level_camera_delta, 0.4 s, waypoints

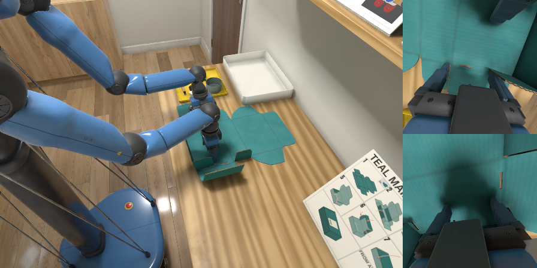R 21 852 656, 0 100 0, 29 0 -96, 93. L 3 839 832, 13 97 -21, -95 7 -30, 94. Base. Camera 867, -1 75 66, 100 2 0

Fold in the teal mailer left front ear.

R500512499500500500501 L497502453494500498500 B500500500
